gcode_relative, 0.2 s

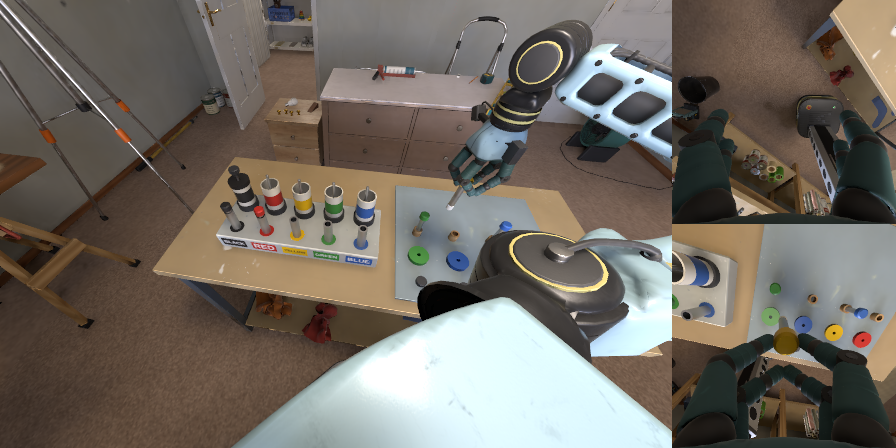R 235 -472 273, -1 -2 -100, -49 -87 2, 20, tips 18 -16 131, 19 20 132, -19 5 127, -19 -6 127. L 442 361 323, 0 0 -100, 0 -100 0, 112, tips 19 66 131, 19 -66 131, -19 -66 131, -19 66 131. Base. Head -35 52. Camera 113 -44 589, 50 -36 -79, -58 -81 0

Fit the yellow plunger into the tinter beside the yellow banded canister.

T1 G91 G1 X28.1 Y38.7 Z2.0 A0.1 B-0.3 C2.5 S5.0
T2 G91 G1 X0.4 Y0.2 Z-0.2
